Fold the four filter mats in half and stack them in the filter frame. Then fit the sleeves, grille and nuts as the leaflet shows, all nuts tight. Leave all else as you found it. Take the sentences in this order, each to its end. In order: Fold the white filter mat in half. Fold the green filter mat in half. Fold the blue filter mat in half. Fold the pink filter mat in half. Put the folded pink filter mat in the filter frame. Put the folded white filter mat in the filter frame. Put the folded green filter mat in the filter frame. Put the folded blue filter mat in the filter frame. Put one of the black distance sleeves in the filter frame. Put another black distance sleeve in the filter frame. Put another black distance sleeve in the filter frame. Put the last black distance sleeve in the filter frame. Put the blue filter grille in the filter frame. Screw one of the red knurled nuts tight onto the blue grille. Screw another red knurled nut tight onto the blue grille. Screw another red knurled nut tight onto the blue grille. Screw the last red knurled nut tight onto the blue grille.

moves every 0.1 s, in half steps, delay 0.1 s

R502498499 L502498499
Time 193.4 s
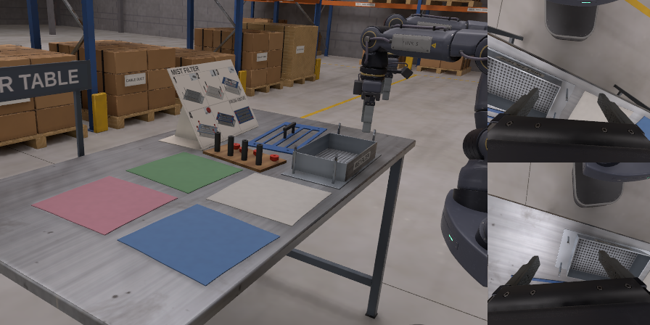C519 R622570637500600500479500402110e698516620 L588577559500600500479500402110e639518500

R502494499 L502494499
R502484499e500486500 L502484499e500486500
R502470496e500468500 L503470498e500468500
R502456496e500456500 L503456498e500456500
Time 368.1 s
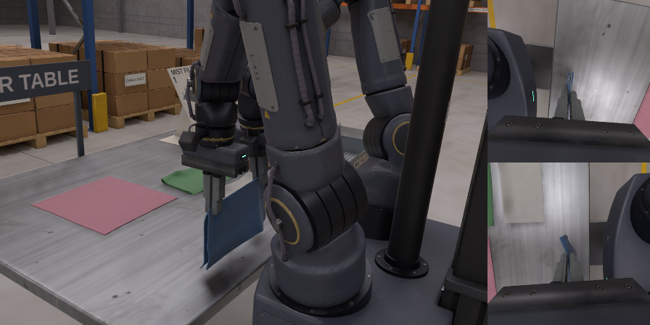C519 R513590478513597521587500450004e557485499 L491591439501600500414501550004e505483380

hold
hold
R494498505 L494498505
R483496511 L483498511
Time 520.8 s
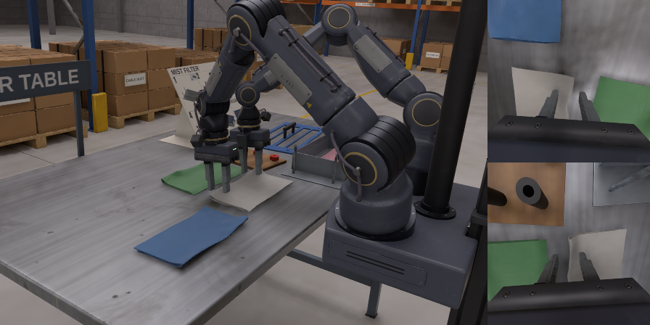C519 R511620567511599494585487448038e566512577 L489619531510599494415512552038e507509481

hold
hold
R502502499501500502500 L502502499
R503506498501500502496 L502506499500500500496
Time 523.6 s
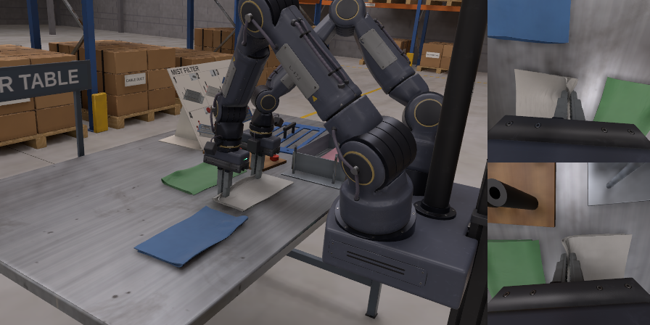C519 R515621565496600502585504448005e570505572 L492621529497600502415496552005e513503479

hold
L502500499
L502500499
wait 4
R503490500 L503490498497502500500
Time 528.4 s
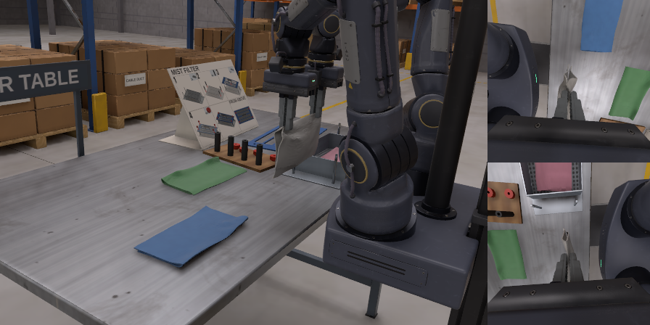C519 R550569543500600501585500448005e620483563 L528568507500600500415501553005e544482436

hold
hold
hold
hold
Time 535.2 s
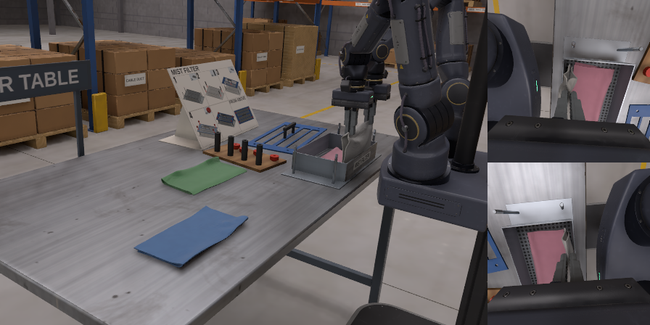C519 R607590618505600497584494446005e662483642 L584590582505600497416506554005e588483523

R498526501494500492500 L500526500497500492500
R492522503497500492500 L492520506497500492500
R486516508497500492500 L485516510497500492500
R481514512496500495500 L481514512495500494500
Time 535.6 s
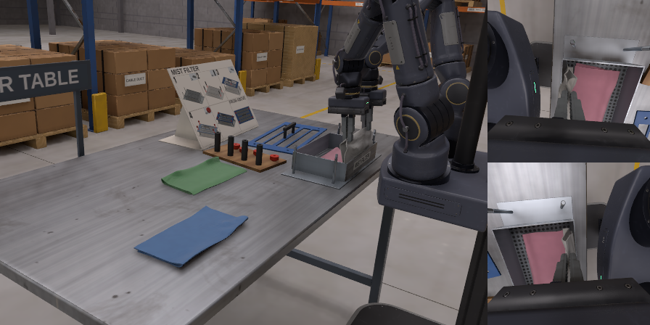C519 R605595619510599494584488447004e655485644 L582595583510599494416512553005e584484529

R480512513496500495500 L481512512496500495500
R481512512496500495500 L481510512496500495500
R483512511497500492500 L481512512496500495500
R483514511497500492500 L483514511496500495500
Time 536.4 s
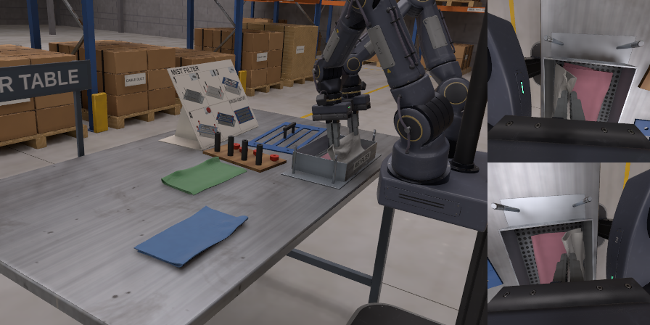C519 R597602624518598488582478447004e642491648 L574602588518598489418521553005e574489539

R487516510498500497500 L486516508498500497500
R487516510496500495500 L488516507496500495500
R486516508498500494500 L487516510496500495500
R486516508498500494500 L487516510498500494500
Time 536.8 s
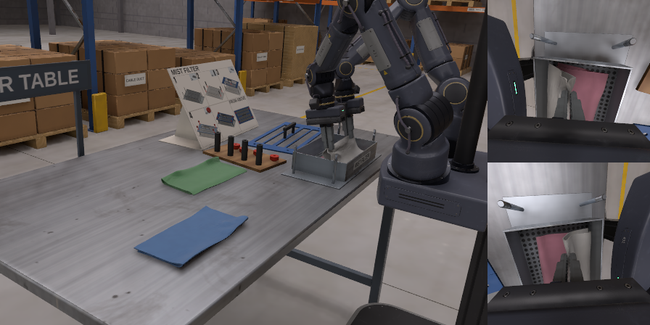C519 R594605626521597486582475448004e637494650 L571605590521597486418525552005e570492544

R488514507496500495500 L488514507498500494500
R488514507495500494500 L489514506496500495500
R491514507495500494500 L491514507496502495500
R491514507496500495500 L488514507496500495500
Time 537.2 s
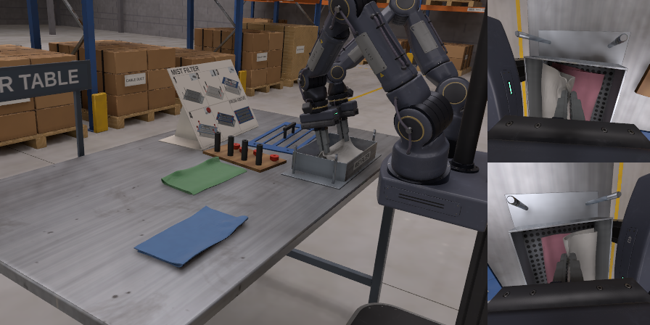C519 R591609628525595484580470449004e632498652 L568609592525596484419529551005e566496547

R489512506498500497500 L489512506496500495500
R491512505 L491512505
R492512506500500497500 L494512505499500498500
R492512506 L492512506
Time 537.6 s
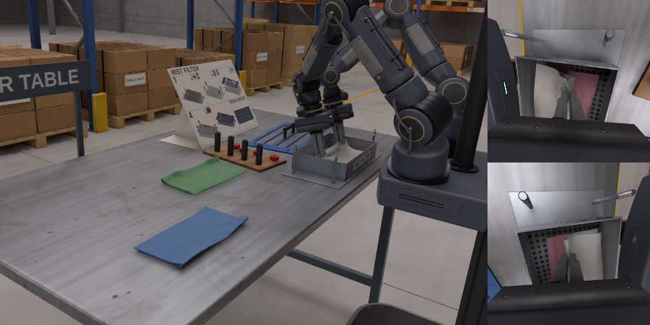C519 R589612629527595482580468449004e628501654 L566612594527595482420532551005e563500551

R494512505499500498500 L494512505499500498500
R494512502 L492512503
R494510502499500498500 L494510502
R495510504 L494510502499500498500
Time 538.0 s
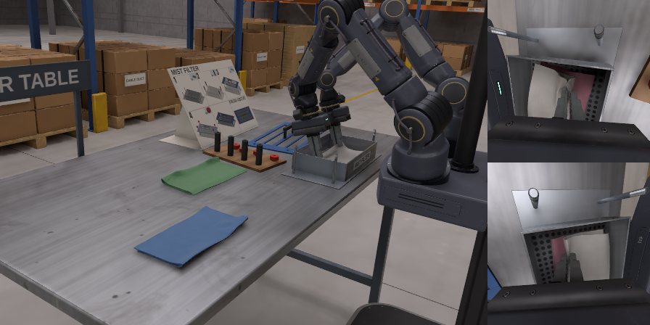C519 R587614630528594482579467449004e625503655 L564614595528594482421533551005e561502553

R495510504 L497508502
L498506501
hold
hold
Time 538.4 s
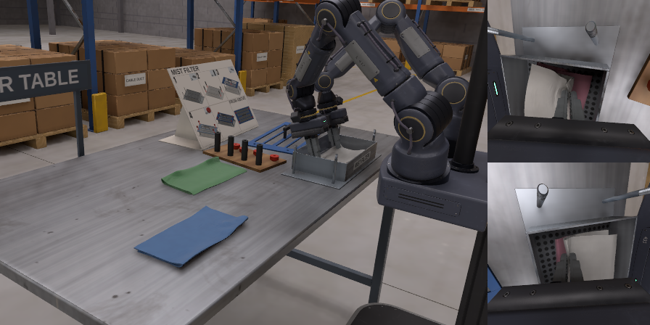C519 R586616631529594482579466449004e623505655 L563616595529594481421534551005e560504554

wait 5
R505494496 L503494495501500502500
R509488495501500502500 L508488494502500503500
R511484494502500503500 L509484493504500505500
R509484493504502505500 L512484493
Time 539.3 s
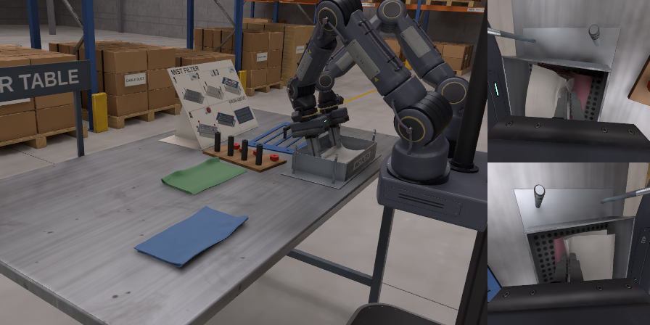C519 R587615631528594482579466449004e624504655 L564615595528594482420533551005e561503553

R511484491504502505500 L511484491502500503500
R512482493502500506500 L511482491504500505500
R514480492501500504500 L514480492504500505500
R514478492504500505500 L514480492504500505500
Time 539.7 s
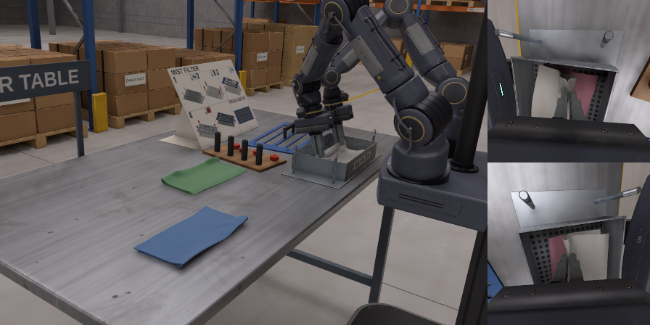C519 R589612629524596484580471448004e628500653 L566612593525596484419529551005e564499550

R515478490504500505500 L514478492505500506500
R514478489505500506500 L514478489505500506500
R514476489505500506500 L517476489505502506500
R517476489505500506500 L517476489503500508500
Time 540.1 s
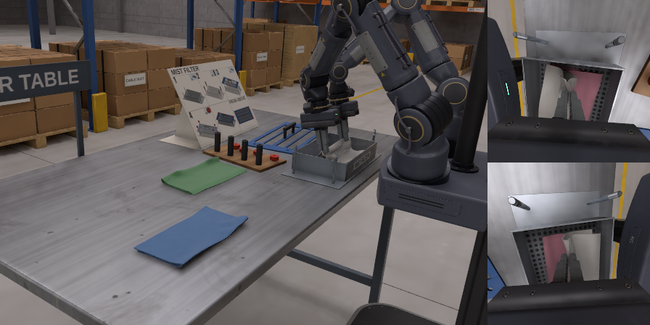C519 R591607628521597486581475447004e633496651 L568608592521597487418524552005e568494545

R517476489503500508500 L517476489503500508500
R519474488505500509500 L519474488505500509500
R519474488505500509500 L519474488506500508500
R521474488506500508500 L520472487506500508500
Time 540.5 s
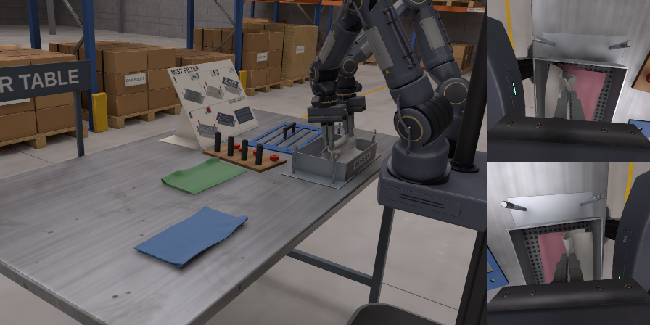C519 R595603625516598490582481447004e640491649 L572603589516598490417518553005e573490540

R521472488506500508500 L520472487506500508500
R519472488506500508500 L519472488505500509500
R519470488505500509500 L519470488505500509500
R517470489503500508500 L517470489503500508500
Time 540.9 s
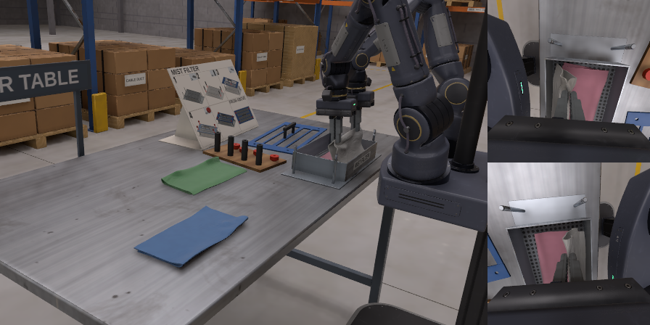C519 R599597623510599494583489446004e649487645 L575597587510599495416511554005e580486533

R517466489505500506500 L517466489503500508500
R515464490505500506500 L515466490505500506500
R515464490505500506500 L515464490505500506500
R515464490505500506500 L514464489505500506500
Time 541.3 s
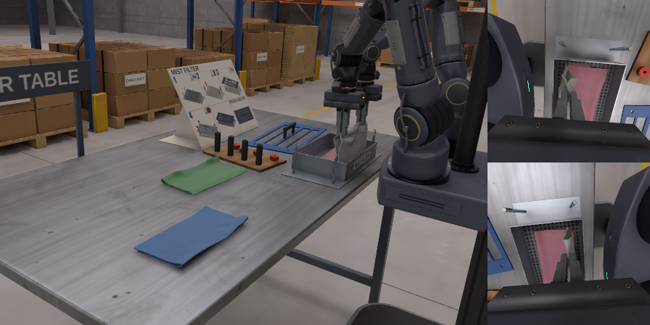C519 R602590621505600497584494446004e658484643 L579590585504600498416505554005e586484525

R515468490505500506500 L516468488502500506500
R517472489 L519472488501500504500
R522478485 L523478487
R526482485 L526482485
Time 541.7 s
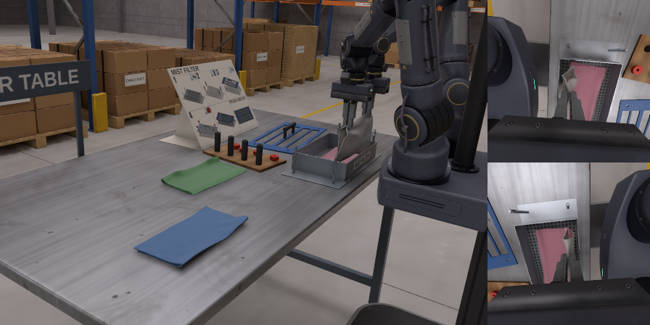C519 R605584619500600500584499445004e667483641 L582584583500600500416500554005e591482518

R529486482 L528486480
R531488481 L529488479
R528492480 L528492480
R525494483 L526496485
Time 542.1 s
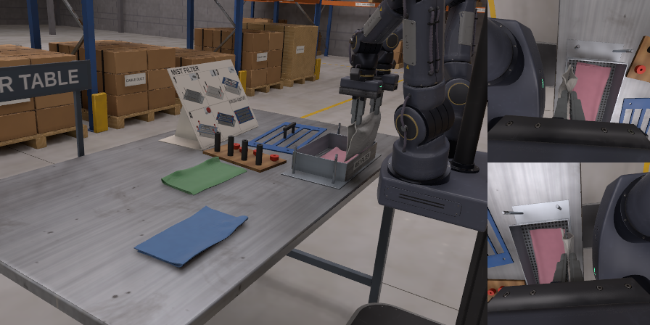C519 R610581615501600500584499445004e673482640 L587581579500600500416500554005e595482512

R523504487 L523504487
R520512490 L519512488
R515520490 L515520490
R511524491 L512524493
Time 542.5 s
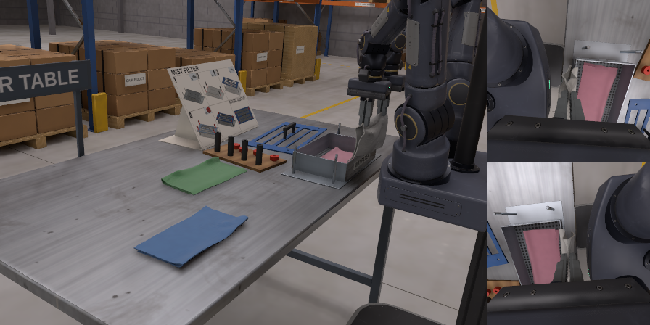C519 R615581613501600500584499445004e676482639 L592581576500600500416500554005e597483509

R508526494 L509524495
R505524496 L505522496
R503520498 L503520498
R503518500 L502520499
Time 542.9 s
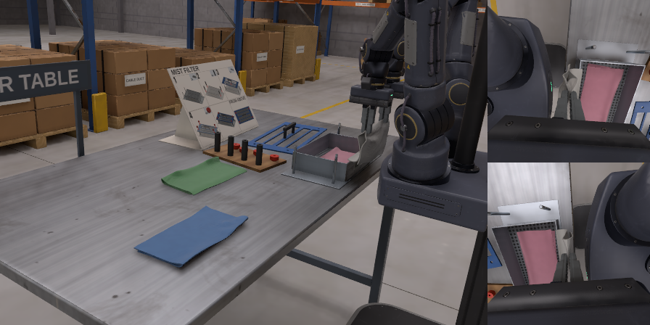C519 R616586611501600500584499446004e673482640 L594586575500600500416500554005e596482512

R503516500 L502518499
R502516499 L500516500
R502510499 L502508499501500502500
L502502499
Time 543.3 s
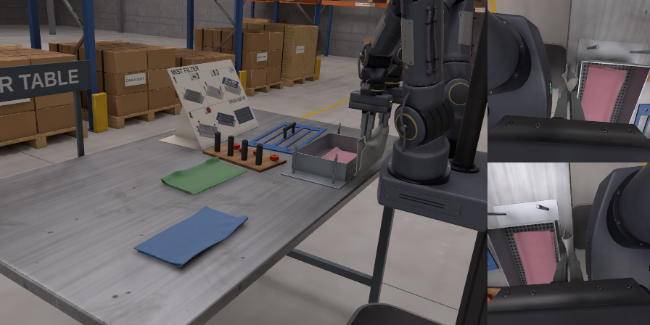C519 R617590611501600500584499445004e670482640 L594590575500600500416500554005e594482515

hold
hold
hold
hold
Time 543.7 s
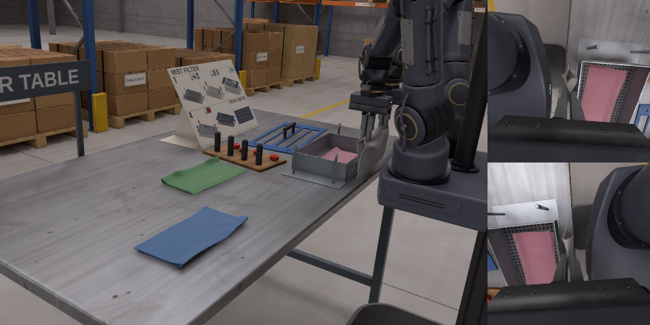C519 R617591611501600500584499445004e669482640 L594591575500600500416500554005e594482515

hold
hold
hold
hold
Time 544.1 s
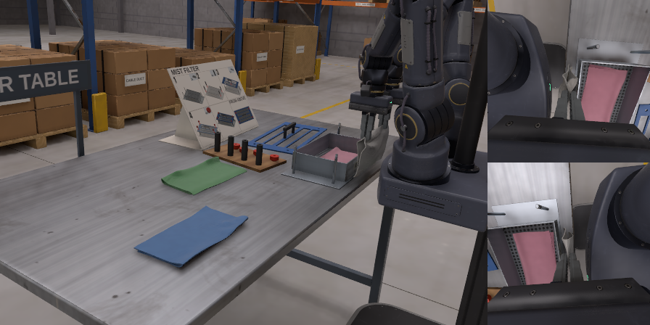C519 R617591611501600500584499445004e669482640 L594591575500600500416500554005e594482515

hold
hold
hold
hold
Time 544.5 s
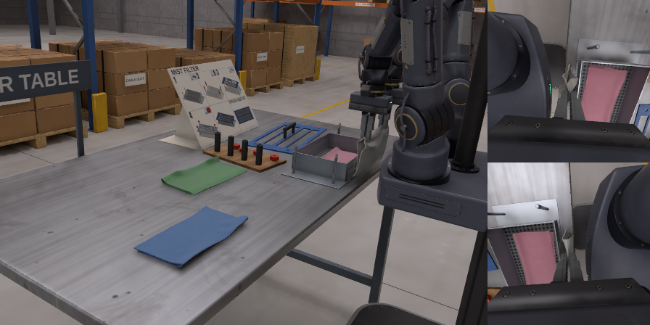C519 R617591611501600500584499445004e670482640 L594591575500600500416500554005e594482515

hold
hold
hold
hold
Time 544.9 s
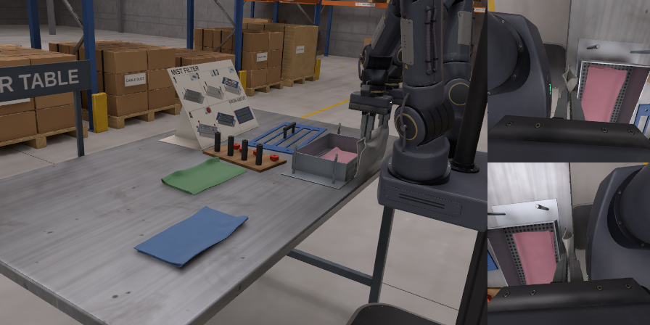C519 R617591611501600500584499445004e670482640 L594591575500600500416500554005e594482515

hold
hold
hold
hold
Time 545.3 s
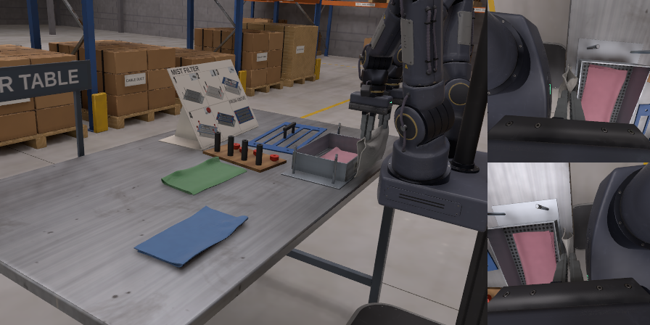C519 R617591611501600500584499445004e669482640 L594591575500600500416500554005e594482515

hold
hold
hold
hold
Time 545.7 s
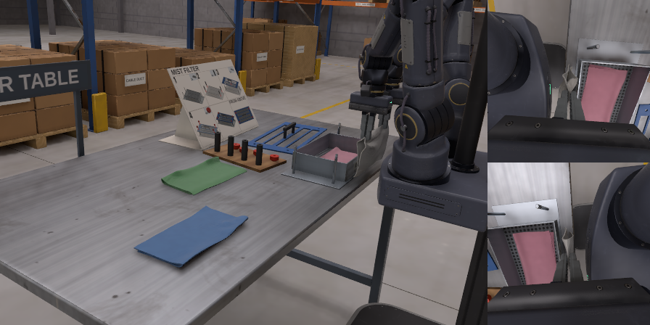C519 R617591611501600500584499445004e669482640 L594591575500600500416500554005e594482515

hold
R498502501 L498502501499500498500
R494504505500500500500 L494504505
R489504506499500498500 L492504506498500497500
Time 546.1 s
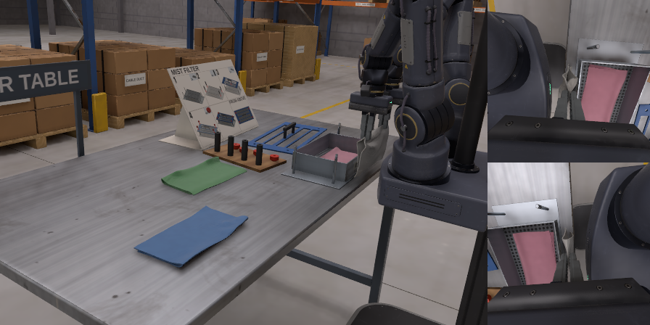C519 R617591611501600500584499445004e669482640 L594591575500600500416500554005e594482515

R489504506498498497500 L489504506498500497500
R492506506498498497500 L489506506499500496500
R491506507498500497500 L491506507499500496500
R489506506498500497500 L491506507498500497500
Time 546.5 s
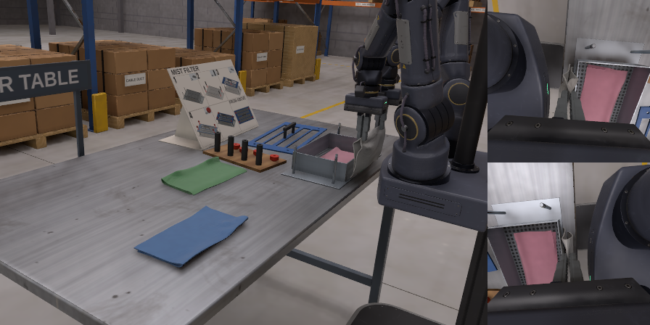C519 R614592613503600498584496446004e666483641 L591592577503600498416504554005e591482519

R488506507498500497500 L489508509498500497500
R486508508498500497500 L489508509496500495500
R487510510496500495500 L488508507496500495500
R487510510496500495500 L486510508496500495500
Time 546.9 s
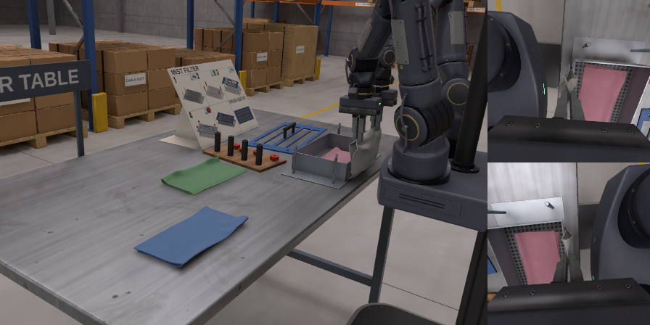C519 R611594615506600496584493446004e661483642 L589594579506600496416507554005e588483523

R486510508496500495500 L486512508496500495500
R486512508498500494500 L486512511497500492500
R486512508498500494500 L486512508497500492500
R486512508495500494500 L485512510496500495500
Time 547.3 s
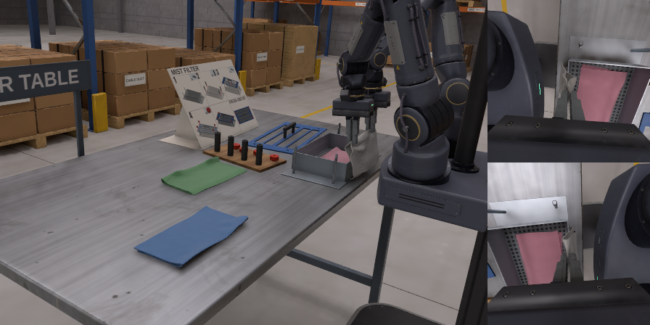C519 R608596617510599493584488447004e655485644 L586596581511599493417513554005e584484528

R485512510495500494500 L486512508496500495500
R485514510497500492500 L485512510495500494500
R485514510498500494500 L485514510497500492500
R485512510496500495500 L483514511497500492500
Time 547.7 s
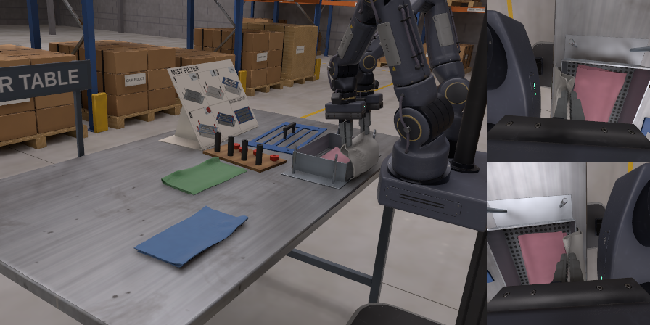C519 R605599619515598490583482447004e649487646 L582599583515598490417518553005e579486533

R485512510495500494500 L485514510496500495500
R483512511495500494500 L486512511496500495500
R484514512495500494500 L484512512496500495500
R483514511496500495500 L483514511495500494500
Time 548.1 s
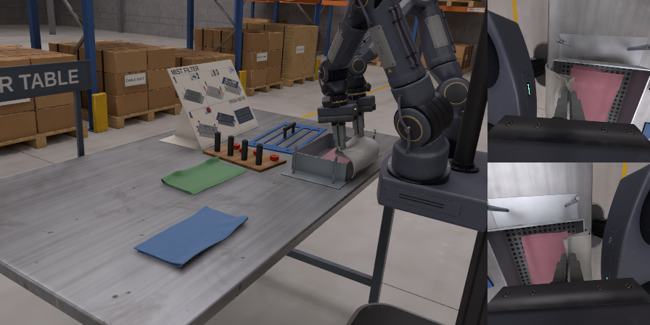C519 R601602621519597487582477448004e643490648 L578602585519597488418523553005e575489538

R483512511498500494500 L483514511495500494500
R485512510498500494500 L483512511498500494500
R485514510496500495500 L485512510498500494500
R485514510496500495500 L485514510
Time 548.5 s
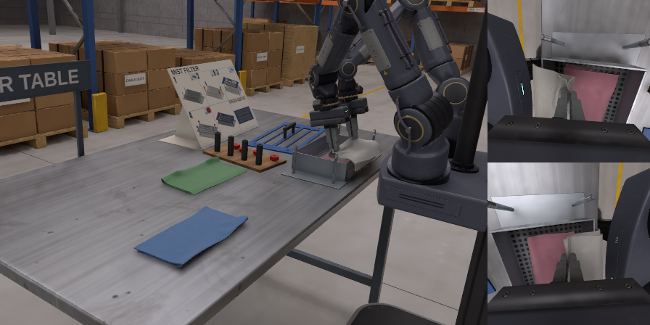C519 R597605624523596485581472448004e637494650 L574605588524596485419528552005e570493543

R483512511 L483514511498500497500
R485512510498500497500 L485512510498500497500
R485512510498500497500 L486512508498500497500
R486512508 L486512508498500497500e489514521
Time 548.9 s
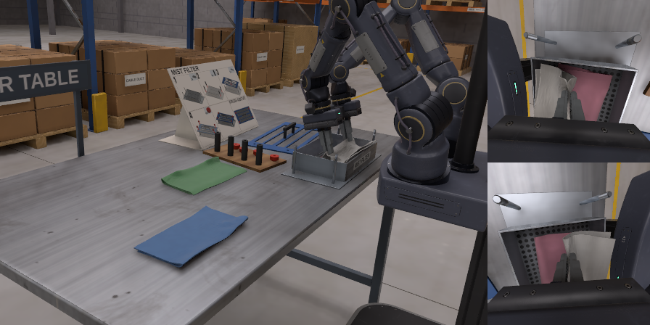C519 R593608626526595483580469449004e632497652 L571608590527595483420532551005e566496547

R486512508499500498500 L486514508
R489514509499500498500 L489514509
R491514507 L489512509499500498500
R489512506500500497500 L488512507
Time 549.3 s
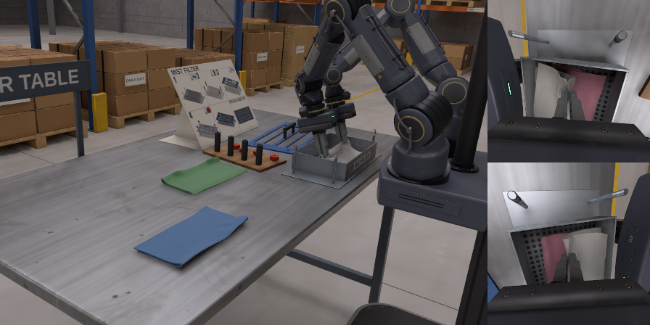C519 R590611628527594482580467449004e628500654 L568611592528594482421533551005e564499550

R488510507 L488512507
R489510506 L489510506
R491510507 L491508507
R491508505 L492508506
